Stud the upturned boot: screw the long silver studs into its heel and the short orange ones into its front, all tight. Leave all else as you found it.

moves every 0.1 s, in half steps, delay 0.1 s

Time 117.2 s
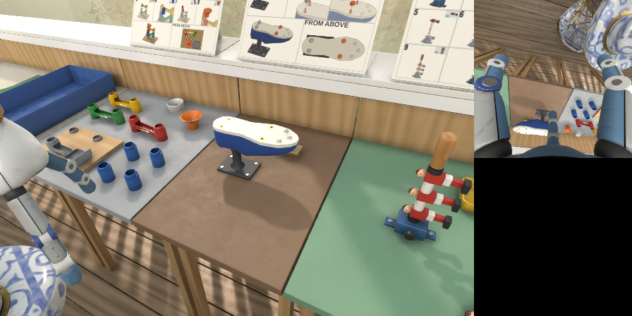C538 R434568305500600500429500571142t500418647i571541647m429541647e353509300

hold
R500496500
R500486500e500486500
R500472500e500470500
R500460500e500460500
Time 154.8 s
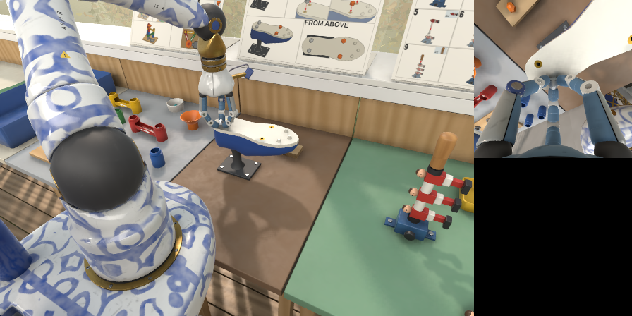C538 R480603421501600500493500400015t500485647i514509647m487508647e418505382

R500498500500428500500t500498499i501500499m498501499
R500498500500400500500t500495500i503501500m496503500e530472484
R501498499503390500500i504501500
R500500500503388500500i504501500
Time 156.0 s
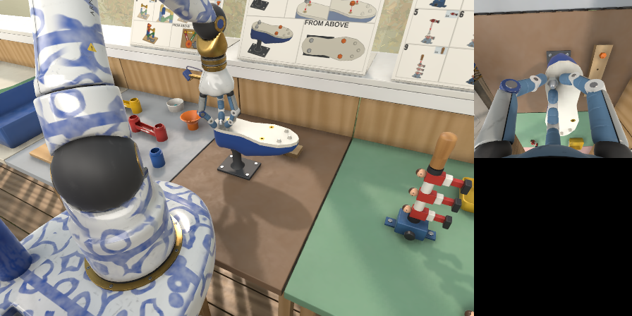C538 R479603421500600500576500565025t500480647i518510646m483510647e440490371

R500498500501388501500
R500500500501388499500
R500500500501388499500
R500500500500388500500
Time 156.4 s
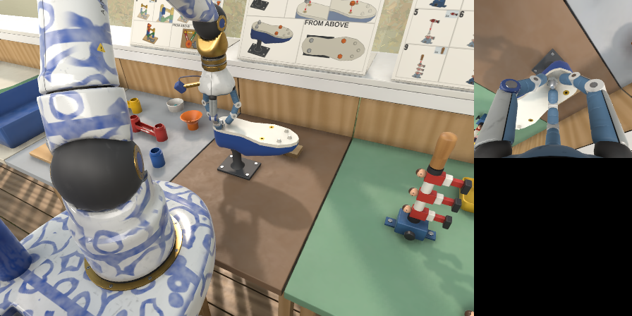C538 R479603421500600500502500600025t500480647i518510646m483510647e446488369

R501500499500388500500
R501504499501390499500
R500504500501410499500
R500504500500430500500t500503500i498499500m503498500
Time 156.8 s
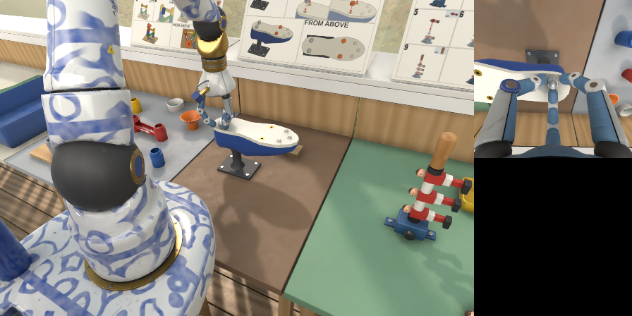C538 R479604421500600500431500573025t500480647i518510646m483510647e452487367

R500502500500460500500t500505500i496498500m505497500e501502501
R500502500500482500500
Rt500505500i496498500m505498500
Rt500503500i496498500m505498500
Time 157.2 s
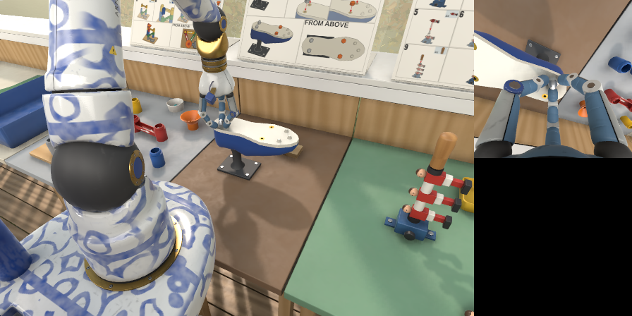C538 R479604421500600500418500557016t500485647i514508646m487507647e452487367

Rt500499500i496498500m501500500
Rt500503498i497498498m504497497
Rt500510495i490494494m511494493
R499502499500504500500t500515493i484491490m518490489
R499502499500510500500t500516492i483490489m519489488
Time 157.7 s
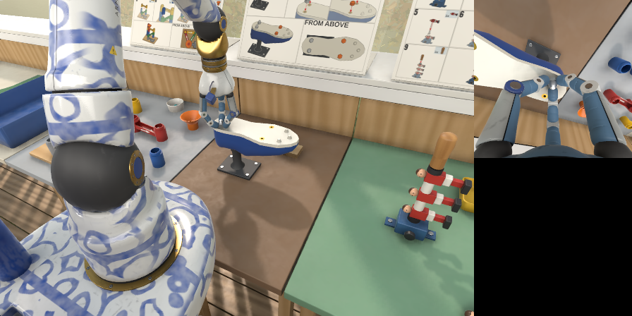C538 R479604421500600500418500558012t500486646i513507646m489507646e452487367

R499500499499530501500
R499500499499552501500
R499500499500578500500
R499500499500598500500
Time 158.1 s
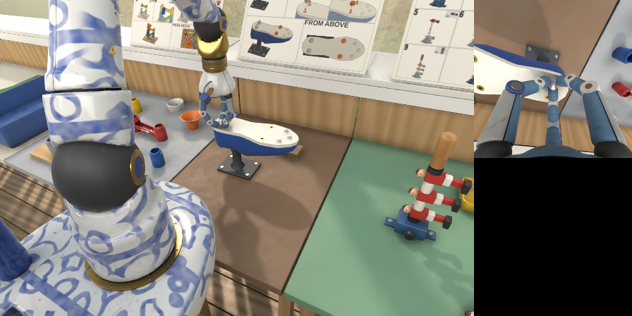C538 R479604421500600500438500578011t500487646i512507646m489507646e450487368

R497500500499608501500
R499502501500610503500e470508513
R499502501501610501500
R497502500500610500500
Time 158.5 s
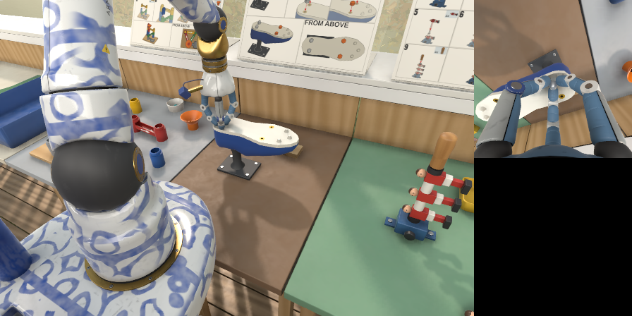C538 R480604421500600500512500599011t500487646i512507646m489507646e444489370

R499502501499610501500
R499502501499610501500
R499502501500608500500e465514516
R499502501500608500500
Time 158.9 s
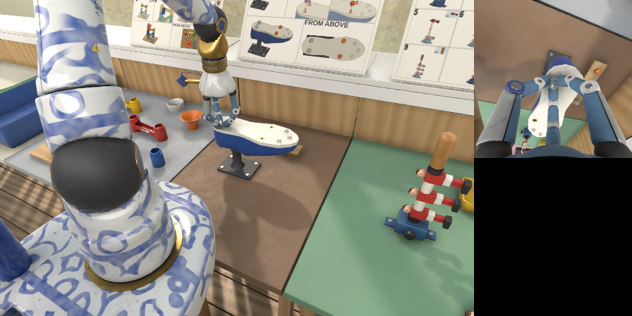C538 R480604421500600500574500567011t500487646i512507646m489507646e440490372

R497502503500610500500
R500502503500610500500t500514493i483490489m517487489
R500502503500610500500e462524519
R500502503500610500500
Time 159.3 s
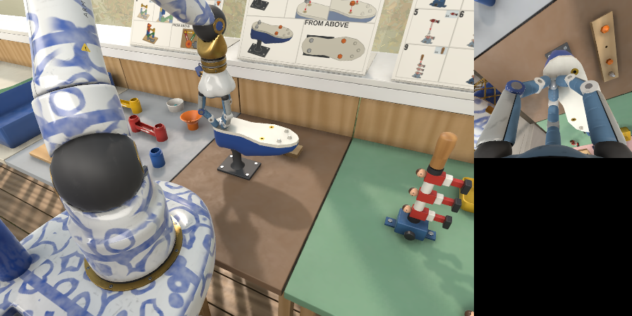C538 R480604421501600500599499483011t500487646i512507646m489507646e430495376

R500502503500610500500
R500502503500610500500e463530520
R500504503500600500500
R500504503500590500500
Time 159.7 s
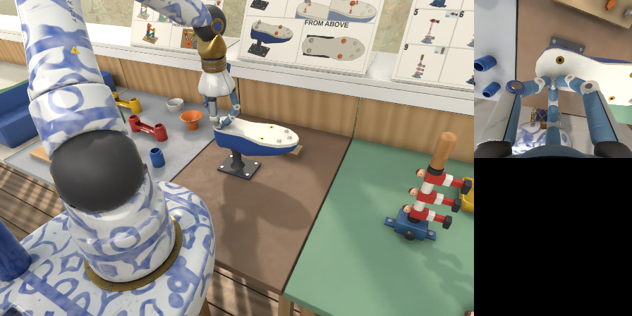C538 R480604421501600500557499418011t500487646i512507646m489507646e423500379

R501504501500580500500
R501504501500572500500e475528517
R501504501500564500500
R501504501499554499500i481492489m516486489
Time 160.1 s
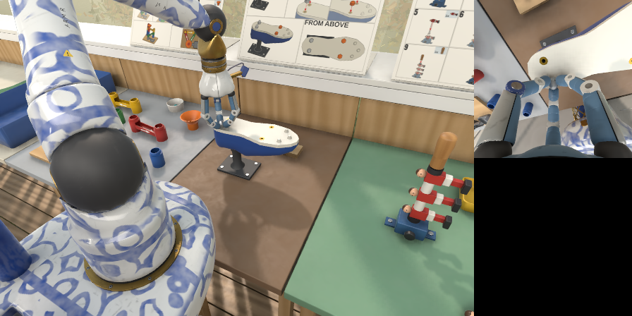C538 R480604421500600500503500400011t500487646i513506646m490508646e418505382

R501504501499542499500
R501504501499534501500
R503504500499530501500i479494489m514484489
R503504500500524500500
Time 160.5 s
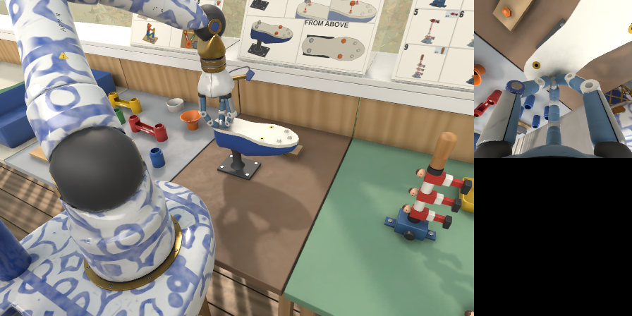C538 R479604421500600500473500404011t500487646i514505646m491508646e416507383

R503504500500516500500
R503504500500510500500
R503504500499506499500i478495489m513483489
R500500500500498500500
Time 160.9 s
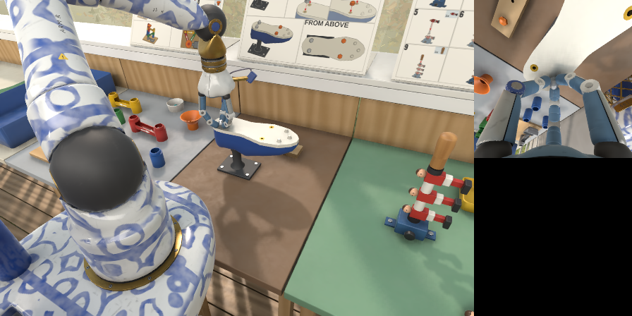C538 R480604421500600500464500407011t500487646i514505646m491509646e416508383

Ri478496488m512482489
hold
hold
hold
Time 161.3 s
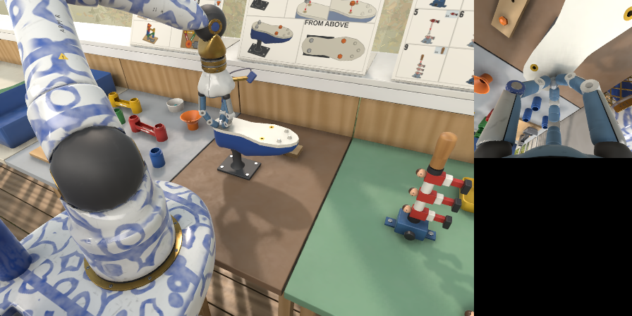C538 R479604421500600500465500406011t500487646i514506646m491508646e416508383

R501498501500496500500t500508496i488497494m508491494
R501494501500488500500t500501500i499500500m501499500
R503482500500482500500t500499500i501500500m499500500
R506470500500478500500i500499500
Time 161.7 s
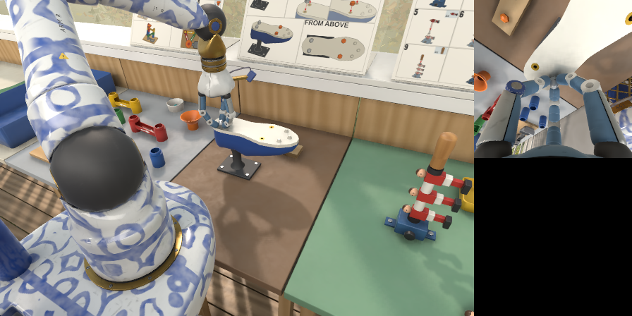C538 R480603421500600500471500404014t500486647i515506647m490509647e416507383

R523462505500476500500t500499500i501500500
R545460514500470500500t500496500i503502500m495502500
R571468522500442500500t500494500i504504500m493503500
R588480528500410500500t500494500i502504500m493502500
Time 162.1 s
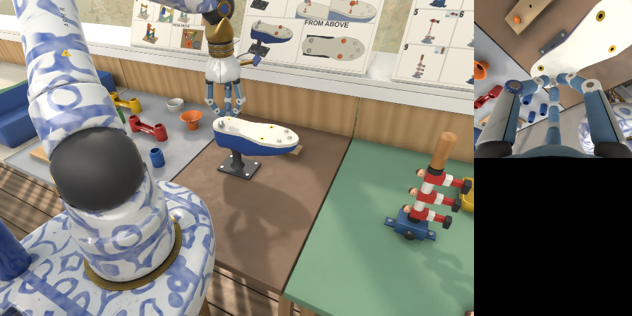C538 R488595424500600500501500400019t500483646i517507646m487510646e425503383

R595492529501392499500e592500523
R594502528503388500500e591508522
R591514528503386500500e591516522
R586526526503386500500e589522520
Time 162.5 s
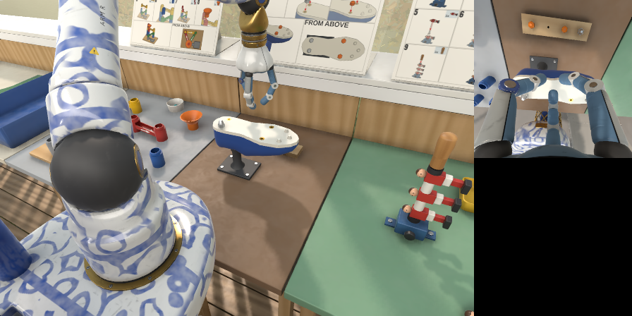C538 R506594430500600499567500425025t500479646i518510646m482511646e440503387

R579542525504386499500
R572556523504386499500
R562572519501386499500
R551584517501392499500
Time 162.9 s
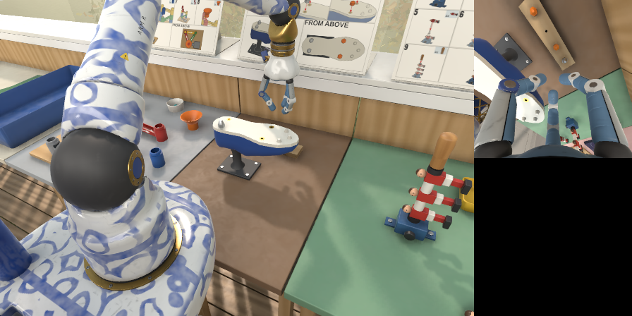C538 R523604435500600499600500501026t500479646i518510646m482511646e459510391

R535590512503420500500
R521588507503456500500
R509568503501482499500e513538515
R501546501501494499500
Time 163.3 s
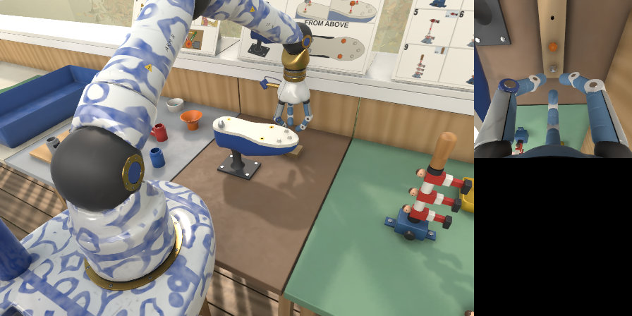C538 R530623437499600499587501549026t500479646i518510646m482511646e472520395

R497522500
hold
hold
R500500500
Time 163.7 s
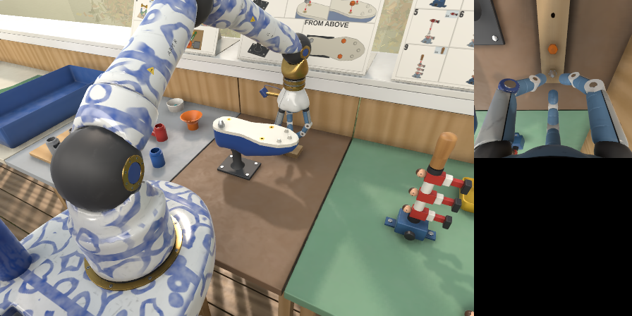C538 R530627437500600500587500550026t500479646i518510646m482511646e472524396

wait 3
R501508499
R503520497
R503530497500502500500
R503534497
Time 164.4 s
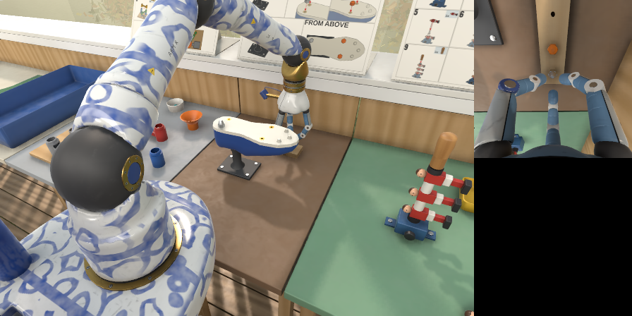C538 R530630437500600500587500550026t500479646i518510646m482511646e473526397

R503532500
R500528500
R500520500
R500512500
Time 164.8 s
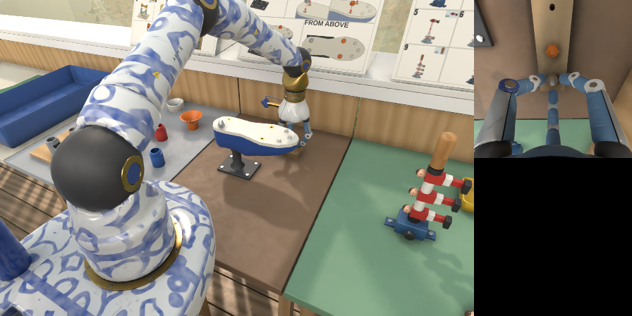C538 R530637437500600500587500549026t500479646i518510646m482511646e475529398

R500506500
hold
Rt500502501i498499501m501499501
Rt500504501i497498501m503498501
Rt500505500i496498500
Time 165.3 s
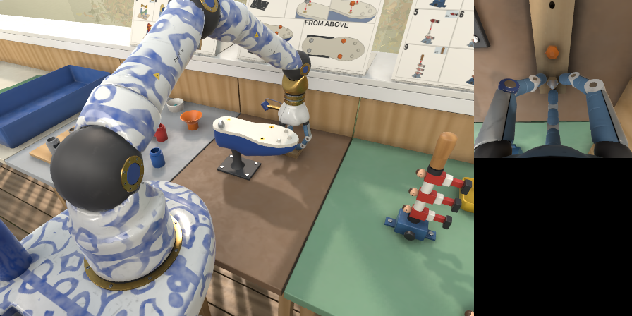C538 R530638437500600500587500549025t500479646i518510646m482511646e475530398

Rt500506500i495497500m504497500
Rt500506500i495497500m505497500
Rt500501500i494497500m505497500
Ri494497499m505497499
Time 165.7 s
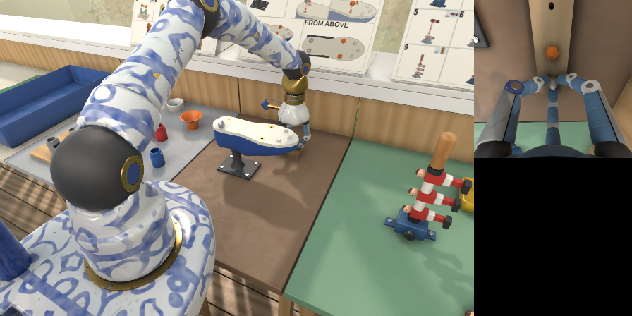C538 R530637437500600500587500549015t500485647i514508648m487508647e475529398

Ri493496499m501500499
Rt500505498i495498497m504498498
Rt500509497i491496495m508496496
Rt500512495i487493492m513493493
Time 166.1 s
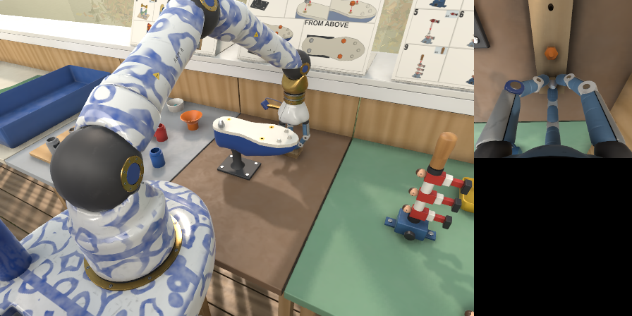C538 R530637437500600500587500549014t500485647i513507648m487507647e475529398

hold
hold
hold
R501498499
R501494499
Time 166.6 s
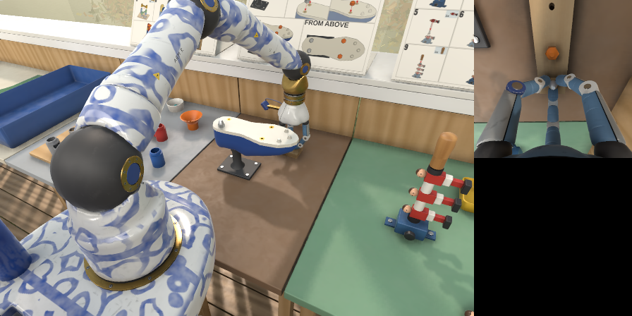C538 R530638437500600500587500549012t500486647i512507647m488507647e475530398

R500486500
R499476499
R499462499
R496442499
